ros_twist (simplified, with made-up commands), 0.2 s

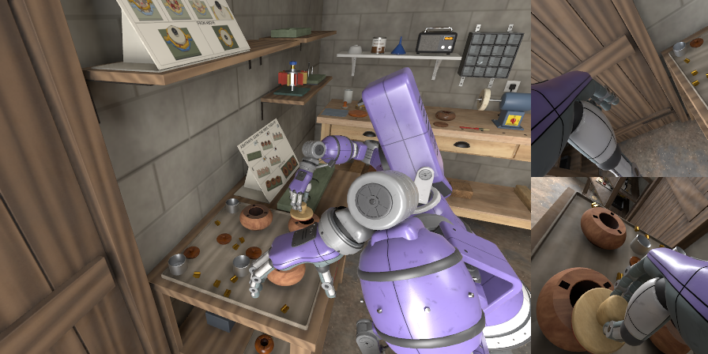R 416 -246 950, 0 1 -100, 42 91 1, 27, tips 16 23 124, 24 66 125, 7 64 125, -10 43 56. L 369 350 1203, 0 0 -100, -100 0 0, 96, tips 15 12 123, 21 -106 124, 4 -106 125, -13 -107 122. Base. Camera 336 680 1592, 20 -85 -49, -98 -22 -2

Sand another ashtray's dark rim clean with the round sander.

right_twist: {linear: {x: 0.025, y: 0.204, z: 0.003}, angular: {x: 0.00, y: 0.00, z: 0.00}}
right_gripper: {position: 0.012}
right_thumb: {thumb_x: 0.000, thumb_y: 0.000, thumb_z: 0.000}
right_index: {index_x: 0.000, index_y: 0.000, index_z: 0.000}
right_middle: {middle_x: 0.000, middle_y: 0.000, middle_z: 0.000}
right_ring: {ring_x: 0.000, ring_y: 0.000, ring_z: 0.000}
left_twist: {linear: {x: 0.000, y: 0.000, z: 0.000}, angular: {x: 0.00, y: 0.00, z: 0.00}}
left_gripper: {position: 0.096}
left_thumb: {thumb_x: 0.000, thumb_y: 0.000, thumb_z: 0.000}
left_index: {index_x: 0.000, index_y: 0.000, index_z: 0.000}
left_middle: {middle_x: 0.000, middle_y: 0.000, middle_z: 0.000}
left_ring: {ring_x: 0.000, ring_y: 0.000, ring_z: 0.000}
cmd_vel: {linear: {x: 0.000, y: 0.000}, angular: {z: 0.00}}
